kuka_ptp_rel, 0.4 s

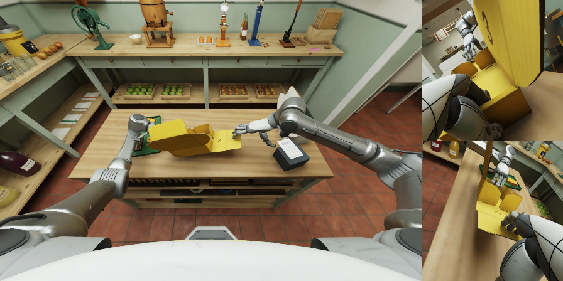R joints 36 59 -44 123 73 -66 -2, 528 -198 933, -11 -7 -99, 42 90 -11, 104, tips 6 -39 115, 25 142 111, 6 143 112, -12 143 109. L joints 32 21 3 47 -102 101 78, 597 197 826, -11 -42 -90, 8 90 -43, 4, tips 18 -44 133, 26 -63 135, 6 -65 133, -12 -65 132. Torso joints 784. Base. Head 0 52. Camera 130 0 1475, 61 0 -79, 0 -100 0

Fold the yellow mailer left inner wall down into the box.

R: PTP_REL {A1 -16.33, A2 4.73, A3 2.98, A4 11.03, A5 -19.61, A6 3.71, A7 22.03}
L: PTP_REL {A1 0.10, A2 0.01, A3 0.00, A4 -0.25, A5 -0.01, A6 0.00, A7 -0.12}
L: GRIP(0.0)
L: SET_thumb({thumb_x 0.1, thumb_y 0.4, thumb_z -1.0})
